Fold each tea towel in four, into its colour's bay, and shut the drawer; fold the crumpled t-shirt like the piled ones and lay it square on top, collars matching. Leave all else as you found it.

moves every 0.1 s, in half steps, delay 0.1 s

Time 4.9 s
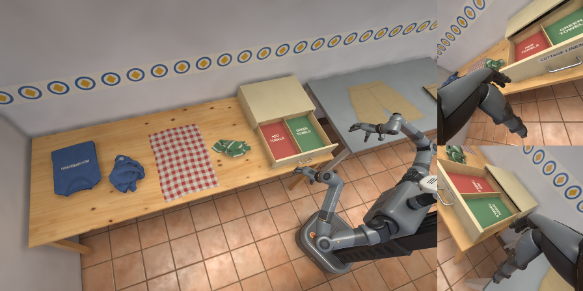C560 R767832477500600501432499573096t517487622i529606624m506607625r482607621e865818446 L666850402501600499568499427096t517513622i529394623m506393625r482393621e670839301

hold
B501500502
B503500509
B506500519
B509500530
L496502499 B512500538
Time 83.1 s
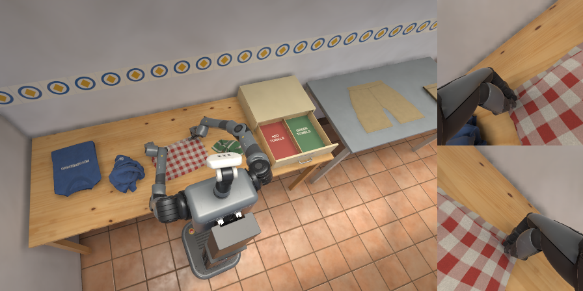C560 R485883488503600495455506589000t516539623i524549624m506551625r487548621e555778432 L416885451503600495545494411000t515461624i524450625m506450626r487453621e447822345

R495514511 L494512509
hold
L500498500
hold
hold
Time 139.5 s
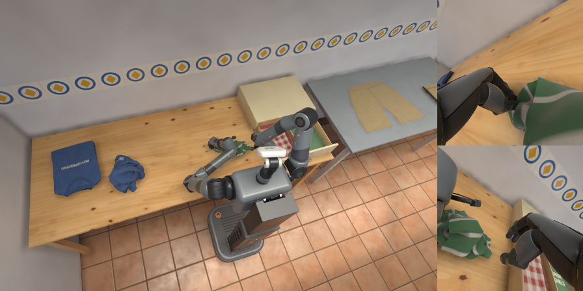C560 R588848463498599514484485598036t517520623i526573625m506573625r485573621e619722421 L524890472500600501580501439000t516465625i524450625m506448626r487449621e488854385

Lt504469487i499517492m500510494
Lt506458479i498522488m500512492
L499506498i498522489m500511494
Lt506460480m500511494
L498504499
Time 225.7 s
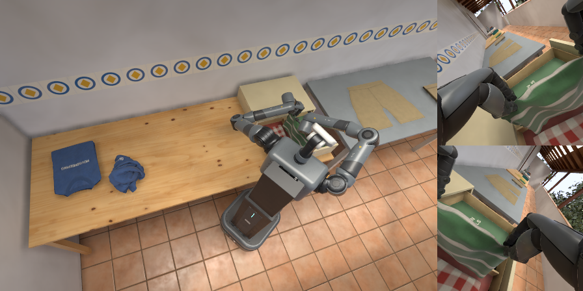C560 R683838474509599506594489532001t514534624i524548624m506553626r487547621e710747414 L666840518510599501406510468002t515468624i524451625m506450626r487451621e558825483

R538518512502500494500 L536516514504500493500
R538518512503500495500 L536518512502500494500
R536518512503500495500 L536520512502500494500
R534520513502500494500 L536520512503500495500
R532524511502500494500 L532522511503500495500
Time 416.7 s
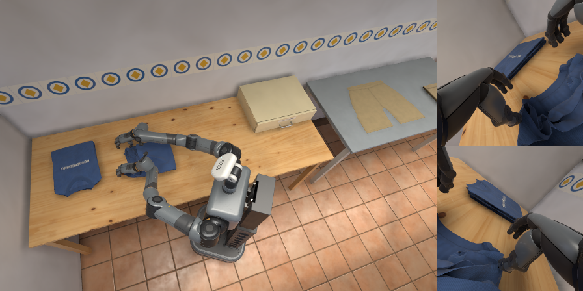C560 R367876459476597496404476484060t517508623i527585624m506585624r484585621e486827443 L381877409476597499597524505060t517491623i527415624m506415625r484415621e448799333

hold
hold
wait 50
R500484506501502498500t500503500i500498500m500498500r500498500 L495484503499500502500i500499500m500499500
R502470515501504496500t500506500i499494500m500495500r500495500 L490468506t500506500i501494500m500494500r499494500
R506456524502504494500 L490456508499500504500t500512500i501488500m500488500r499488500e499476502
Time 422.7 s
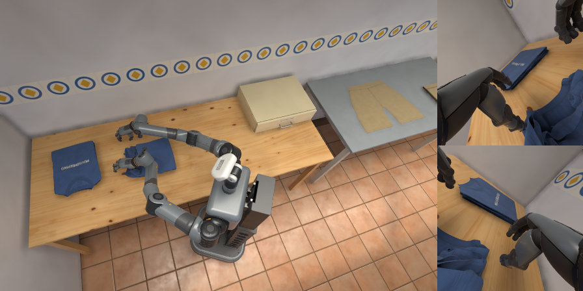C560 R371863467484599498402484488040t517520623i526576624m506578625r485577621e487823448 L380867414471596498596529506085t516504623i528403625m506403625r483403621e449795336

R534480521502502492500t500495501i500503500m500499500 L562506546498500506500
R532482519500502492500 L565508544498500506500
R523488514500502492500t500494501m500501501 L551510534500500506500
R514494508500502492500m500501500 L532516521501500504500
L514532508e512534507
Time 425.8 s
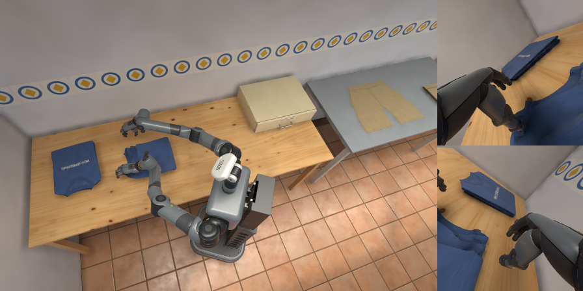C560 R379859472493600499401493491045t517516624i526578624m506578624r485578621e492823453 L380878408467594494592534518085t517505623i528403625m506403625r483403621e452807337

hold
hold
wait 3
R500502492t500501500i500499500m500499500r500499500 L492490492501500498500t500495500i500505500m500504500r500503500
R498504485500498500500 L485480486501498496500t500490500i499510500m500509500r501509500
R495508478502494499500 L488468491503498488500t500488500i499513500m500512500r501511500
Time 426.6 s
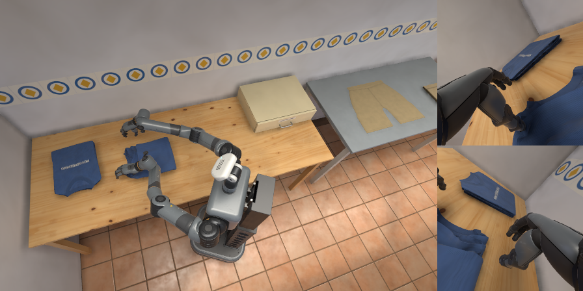C560 R379859471493600499401493491045t517516624i526578624m506578624r485578621e492823453 L379877407467594493592534518083t517504623i528404625m506403625r483403621e451806336

R495512472502494499500 L502462501503500482500t500488500i499513500m500512500r501511500
R496516468501494498500 L517458513504502478500t500488500i499511500m500512500r501511500
R497518466499492498500 L532462521504500478500t500496500i499505500m500505500r500505500
R497516466501492498500 L540476521504500478500t500497500i500503500m500505500r500505500
R499516467500494500500 L541490517503502480500t500497500r500504500
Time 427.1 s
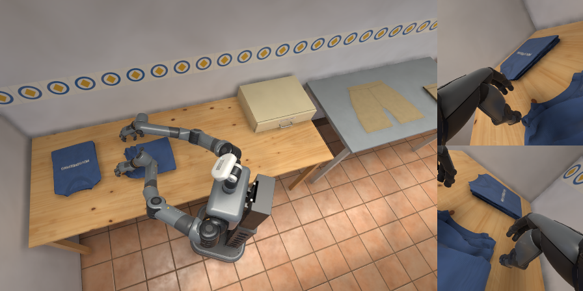C560 R378863464494600499401494485044t517517624i526577624m506577624r485577621e491824451 L382868408482598496596518520049t517487624i526422625m506420625r484419621e448800333

R501514471500494500500 L536498512502502484500e498488493
R502510478e504504499 L529500508503502488500i500502500e497490497
R503504490500498500500 L517500505t501491499i499506499m500504499
Lt500498500i500501500m500501500
R500502500 Lt500501500i500499500
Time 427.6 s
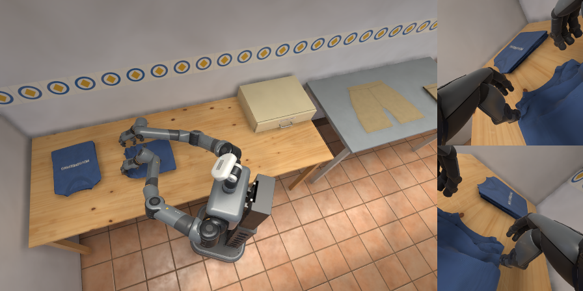C560 R378865458495600500402495480044t517517624i526577624m506577624r485577621e491826450 L390866412494600499598506518043t517483623i526424624m506423625r485423621e447797332

Lm500498500
hold
Lt500501500
R501498498
hold
R501498498
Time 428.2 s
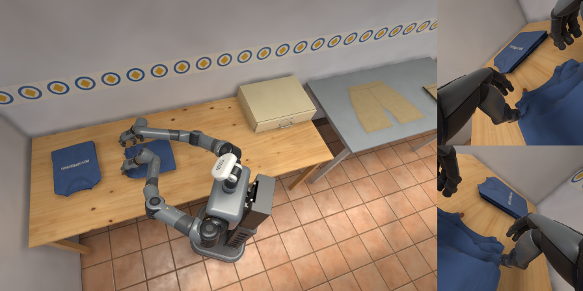C560 R378866457495600499402495480044t517517624i526577624m506577624r485577621e491826450 L391866412494600499598506518044t517483623i526424624m506423624r485423621e447797332

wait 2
R499508502501500498500t500503500i500498500m500498500r500497500 L496502499500502500500t500498500i500502500m500502500r500502500
R498520501501498496500t500505500i500496500m500495500r500495500 L492508498500504500500t500495500m500501500
R496530499502498494500t500505500i500496500r500495500 L491514495500504500500t500498500i500501500m500502500
R496538499503498490500i500496500m500496500 L489516495500506500500t500495500i500502500
R496540499501498490500t500507499i500497500m500499500 L489518495500506500500t500501500i500500501
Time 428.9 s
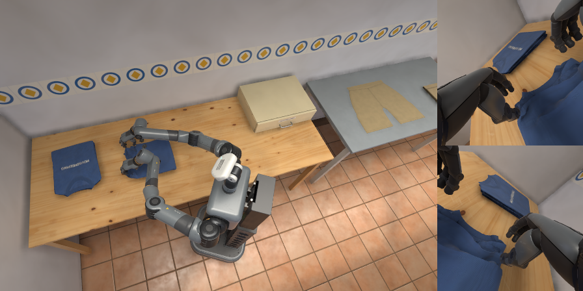C560 R377869458497600500402497480036t517521624i526574624m506573624r485573621e489825448 L389868411494600499598506516039t517480623i526425624m506424624r485425621e447798332

R498540499500498492500t500501500i500499500m500499500 L490520497500506500500
R500540500502500492500t500506499i500498500m500498500 L494522498500506500500i500499500
R500540500503500495500t500498500i500500501m500499500 L496522499500506500500
R498530499503500497500 L496518499500504500500
R501524498501500496500m500501500 L496514499
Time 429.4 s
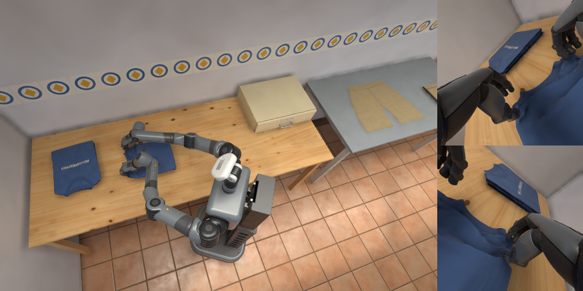C560 R377880458505600501402505479028t517526623i526571625m506570624r485572621e483823442 L387874411495600499599505511040t517481624i526425625m506425624r485425621e448801331

R500512500i500500499 L498508499500502500500
Ri500500499
hold
Rt500499500
hold
hold
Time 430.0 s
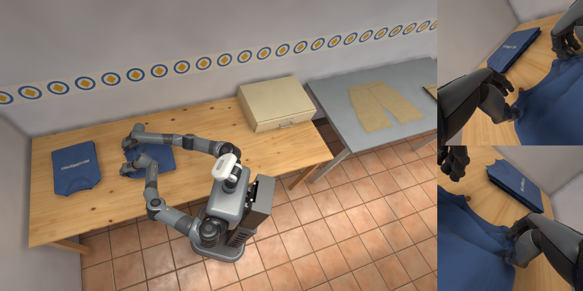C560 R377884457507600501403507479032t517523623i526571624m506571624r485572621e481822440 L386876411495600499599505509040t517481624i526425625m506425624r485425621e448803332

hold
R500500500
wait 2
R500500500
Rt499499501
Rt500504500i500496500m500495500r500495500
R500500500
Rt500506500r500495500
Ri500496500m500495500r500495500
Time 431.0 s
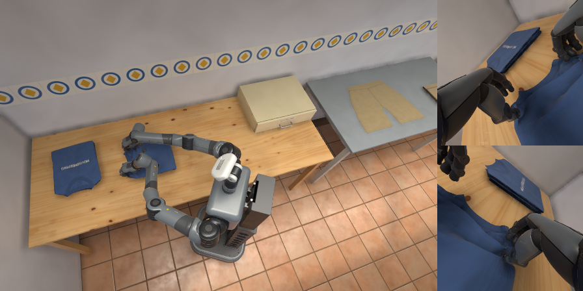C560 R377884458507600501403507479026t517525624i525568624m506567624r486567621e481822440 L386876411495600499599505509040t517481624i526425625m506425624r485425621e448803332

R500500500t500504500i500496500m500495500r500495500
Rt500505500i500496500r500495500
Rt500505500i500496500m500495500r500494500
Rt500505500i500496500m500495500r500495500
Rt500505500i500496500m500495500r501494500
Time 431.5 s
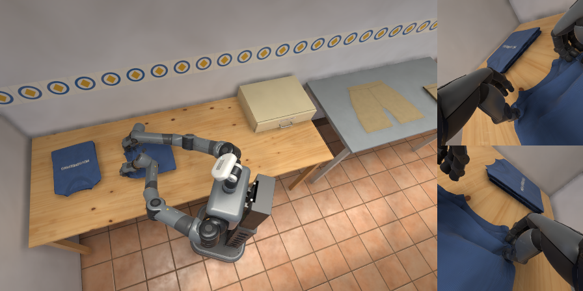C560 R377884458507600501403507479013t517532624i525563624m506561625r486560621e481822440 L386876411495600499599505509040t517481624i526425625m506425624r485425621e448803332

Rt500505500i500496500m500495500r501494500
Rt500505500i500496500m500495500r501494500
Rt500506500i500496500m500495500r501494500
Rt500506500i500495500m500495500r501494500
Rt500507500i500495500m500494500
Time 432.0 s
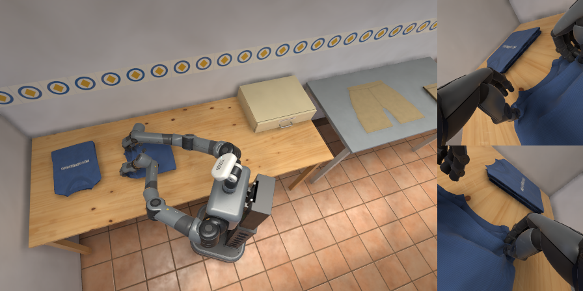C560 R377884458507600501403507479001t517538624i524557625m506554625r487551622e481822440 L386876411495600499599505509040t517481624i526425625m506425624r485425621e448803332

Rt500508499i500495500m500494499
Ri499494500
Rt500505498i499494499m500496498
Rt501513496i500494498m500495497
Rt503527490i499488494m500491495
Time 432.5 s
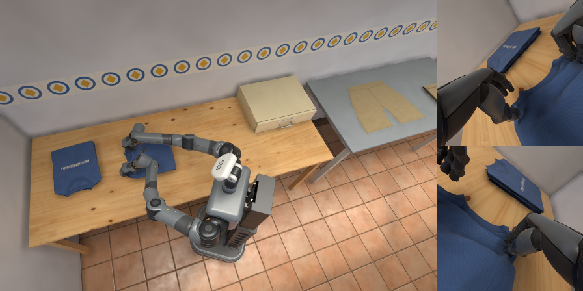C560 R377884458507600501403507479000t516538625i524552625m506551626r487548621e481822440 L386876411495600499599505509040t517481624i526425625m506425624r485425621e448803332

Rt505539482i499481490m500487493
Rt506541479i498479489m500486492
hold
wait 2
R498498499499500502500
R494498498499500504500
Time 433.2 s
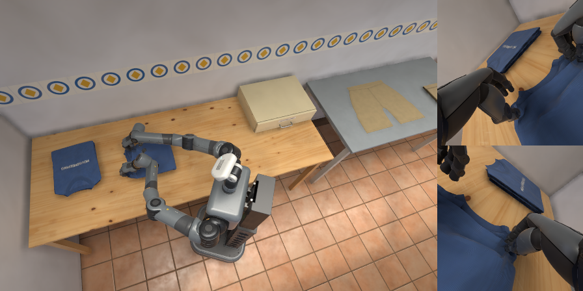C560 R377884458507600501403507479000t515543624i524551624m506552626r487548621e481822440 L386876411495600499599505509040t517481624i526425625m506425624r485425621e448803332

R492498498498502508500
R491496495497502510500
R490496497497502510500
R488494497498500508500
R490496497498500508500
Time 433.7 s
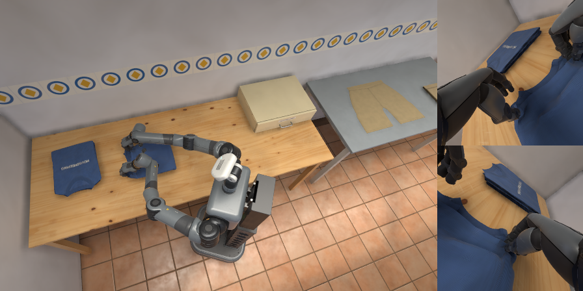C560 R375883457500600500402500480000t515543624i524551624m506552626r487548621e483823440 L386876411495600499599505509040t517481624i526425625m506425624r485425621e448803332

R493496496
R496500499499502502500
Rm500485492
R500500500
hold
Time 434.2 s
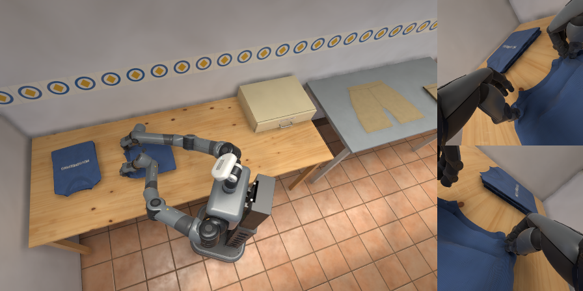C560 R373882456497600499402497480000t515544624i524551624m506552626r487548621e482823440 L386876411495600499599505509040t517481623i526425625m506425624r485425621e448803332

hold
R500494500501500502500t506532483i499485492m500489493r500502500
R501488498t503511494i500502499m500502497r499508500
R501484498499500502500t501485500i501515501m500516499r498523500
R499484498t502478501i502522501m500520499r498525500
R499484498499500502500t501470500i502521500m500518499r498518500
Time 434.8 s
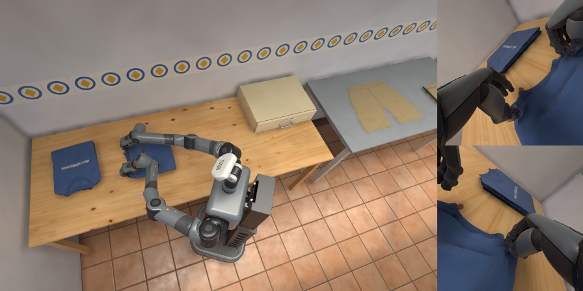C560 R373880456495600499402495480003t516541623i525559625m506561625r486562622e484824441 L386876411495600499599505509040t517481624i526425625m506425624r485425621e448803332

R499486498t500480499i501514499m500512499r499509499
R500492500t500492500i500505500m500505500
Rt500499500m500501500
hold
Ri500499500m500499500
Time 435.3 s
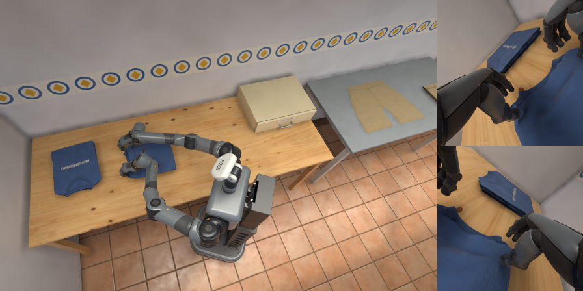C560 R372878456495600499402495480041t517518623i526576625m506575624r485575621e484824442 L386876411495600499599505509040t517481624i526425625m506425624r485425621e448803332

hold
R498508499 L500512500500498500500
R497518497 L500528500502496501500
R495526497 L498540499502496501500
R493526496 L498540499500496500500
R497518497 L500526500500496500500
hold
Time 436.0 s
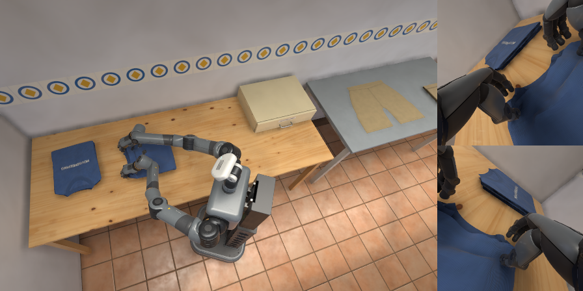C560 R371883456495600499402495480041t517518623i526575625m506575624r485575621e482823439 L386883410495600499599505512040t517481623i526425625m506425624r485425621e450807334

hold
hold
hold
R498510499 L498510499
R498526499 L498526499
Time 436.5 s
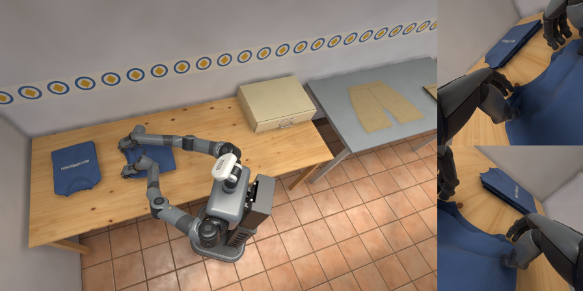C560 R371883456495600499402495480041t517518623i526575625m506575624r485575621e482823439 L386884411495600500599505513040t517481624i526425625m506425624r485425621e451808335

R501528498 L500530500
R500520500t500501500 L500520500
L500512500
Rt500501501
R499510502 L498510501
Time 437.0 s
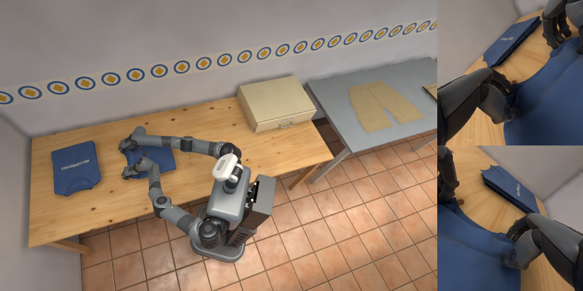C560 R371887455495600499402495480040t517518623i526575625m506575624r485575621e479821435 L386888410495600500599505513040t517481623i526425625m506425624r485425621e453812337

hold
R499512502
L498510499
hold
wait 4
Lt501500501
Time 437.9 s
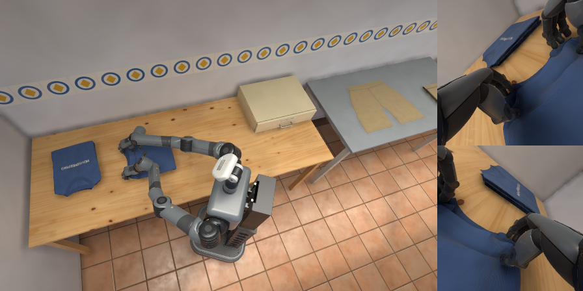C560 R371887455495600499402495480040t517519624i526575625m506575624r485575621e479821435 L386888411495600500599505513040t516481623i526425625m506425624r485425621e453812337

R499510502e509514506
Rt500500499e511524511 Le495508495
Re514532516 Le492510492
Re514538516 Le489514489
R498508501e514542518 Lt501501500e489516489
Re514544518 L498510499e489518489
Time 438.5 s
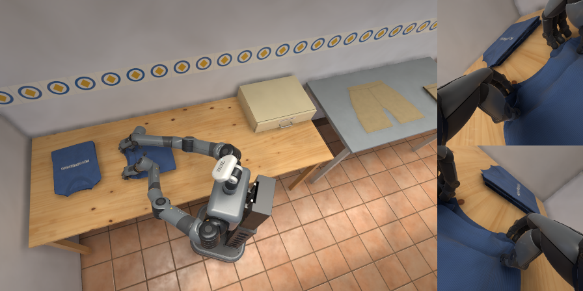C560 R371887455495600500402495480040t517518623i526575625m506575624r485575621e481826438 L386888411495600500599505513040t517481624i526425625m506425624r485425621e452813336

Rt501500501e512542516 Le489520489
Re510540515 Le490520489
R499510502e509536513 Le492520490
Re508530510 Le494518492
Re504524507 L500512500e495514495
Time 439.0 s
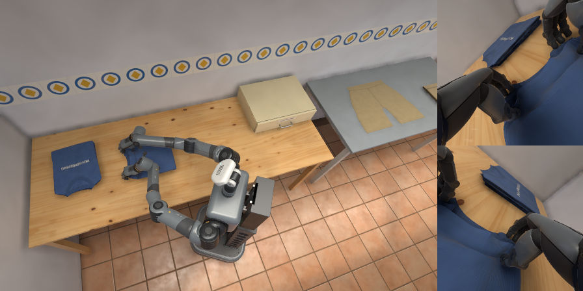C560 R371887455495600499402495480041t517518624i526575625m506575624r485575621e483837442 L386888410495600500599505513040t517482624i526425625m506425624r485425621e448817332

Le497508497
hold
hold
hold
hold
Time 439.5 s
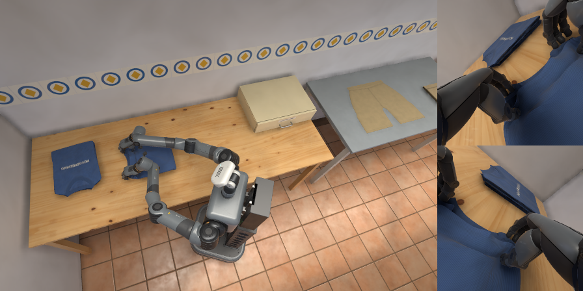C560 R371887455495600499402495480040t517519624i526575625m506575624r485575621e483840443 L386888410495600500599505513040t517481624i526425625m506425624r485425621e448819332

R498514501501500498500 L498512501499500498500
R498514501500500494500 L498512501499500496500
R496514499500500492500 L498512501499500496500
R496514499503500490500 L498512499500500494500
R498514501503500490500 L498512499500500494500
R498514501500500492500 L498512501500500494500
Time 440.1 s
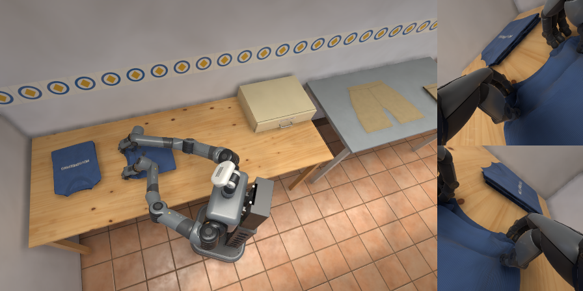C560 R371887455500600500402500480041t517518624i526575625m506575624r485575621e480836440 L386889410499600500599501513040t517481624i526425625m506425624r485425621e448819332

R498512501500500494500
Rt499500500
R499512502 L500510500
hold
hold
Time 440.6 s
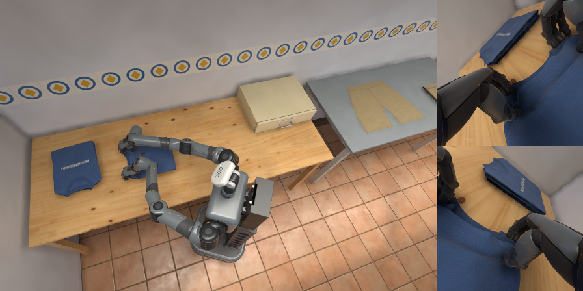C560 R371887455505600501402505480040t516518624i526575625m506575624r485575621e476832437 L386889410502600500599498513040t517481624i526425625m506425624r485425621e448819333

Rt501500500
hold
Lt500501500
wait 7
Lt500502500
hold
Lt499502500
Rt500500501
hold
Lt500501501
hold
hold
hold
Rt500499500
hold
Rt500499499
hold
hold
Lt500502500
hold
R499512502501500498500
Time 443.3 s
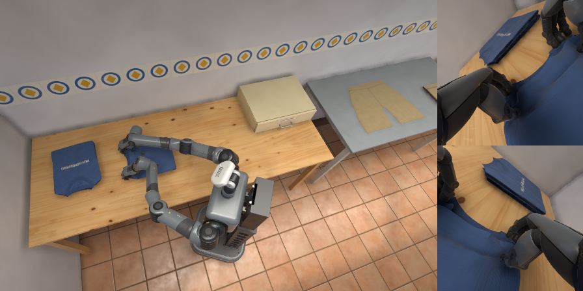C560 R371887455505600501402505480041t517518623i526575625m506575624r485575621e477832437 L386889410502600500599498513040t517481624i526425625m506425624r485425621e448819333

R498514501502500494500 L500512500501502498500
R498516499502500492500t500500501 L500512500501502496500
R498516499502500494500 L498512501501502496500
R499514502t500500501 L498512501501502496500
L499512502501502498500
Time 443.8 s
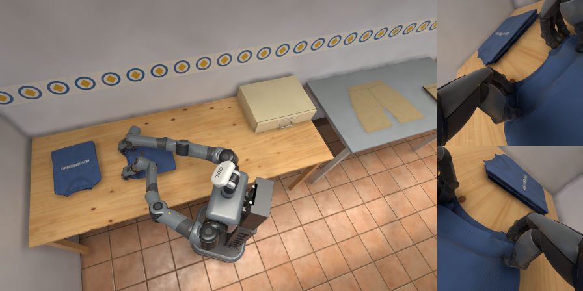C560 R371888455509600502402509480040t516518624i526575625m506575624r485575621e472825431 L386889410504600501599495512040t517482623i526425625m506425624r485425621e448819333

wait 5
Rt501502500i500498500m500499500r500499500 Lt500500501i500502500m500501500r500502500
Rt500505500i500495500m500496500r500496500 Lt500496500i500505500m500505500r500506500
hold
R499512504i500495500m500496500r500496500 Lt500495500i500505500m500505500r501506500
Rt500505500i500495500m500496500r500496500 L498510499i500505500m500505500r501506500
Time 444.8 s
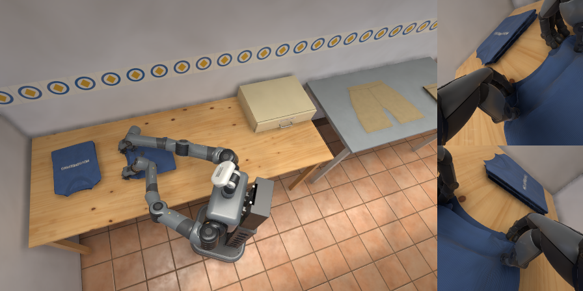C560 R371888455509600502403510480035t516520624i526572625m506572624r485572621e471825431 L386889411505600501599495511035t516480624i526429625m506428624r485429621e448819333

R498514501t500505500i500495500m500496500r500496500 Lt501495500i500505500m500505500r501506500
R498514501t500506500i499495500m500496500r500496500 Lt501495500i500505500m500505500r501506500
Rt500501500i499494500m500495501r500496500 L496512499t501494500i500505500m500505500r501506500
R498514501i499494499m500495500r500496500 Lt500498500i500505500m500505500r501506500
Ri499494500m500495500r500496500 Li499505500m500505500r501506500
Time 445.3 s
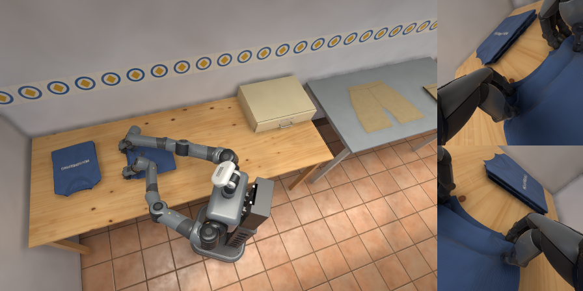C560 R371888455509600502402510480028t516522624i525565625m506567625r486567621e471824430 L386889411505600501599495511026t516478624i525435625m506435624r486438621e448819333

Ri499494500m500494500r500496500 Li499506500m500505500r501506500
R498512501m500494500r500496500 L496510499i499506500m500505500r501506499
R499512504i499493500m500494500r500496500 Li499506500m500505500r501506499
Ri499493499m500494499r500496500 Li499507500m500505500r501506500
Ri499493499m500494499r500496500 Li499507500m500505500
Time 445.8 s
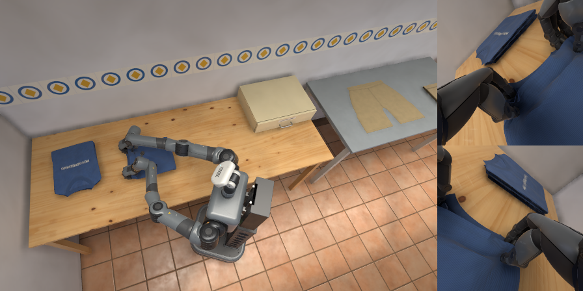C560 R371888455509600502403510480022t516520624i524557625m506559625r486561621e471824430 L386889411505600501599495511020t516479624i524443625m506442625r487447621e448819333

R499514502i499493499m500494500r500496500 Li499508499m500506500r500504500
Rm500495500r500496500 Li499507498m500506499
Ri500496499m500494499r500496500 Lm500506499
Rt501506499i500499499r500495500 Lt501483497i499507497m500503498
Rt502519497i499494498m500496498r501493500 Lt503469492i499514494m500506496
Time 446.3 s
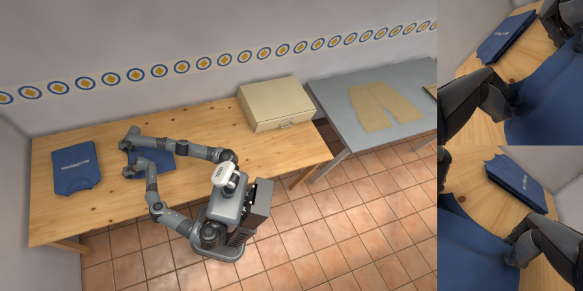C560 R371888455509600502403509480015t516520624i524549625m506553625r487555621e471824431 L386889411505600501599495511013t516479624i524451625m506449625r487453621e448819333

Rt503532491i499487494m500493496 Lt505458484i498520490m500509494
Rt505541484i498480490m500490494 Lt505461484m500510495
Rt504537484i498479489m500489494 Lt505463484i498520489m500511495
hold
Rm500489495 L496512499t505463484m500512494
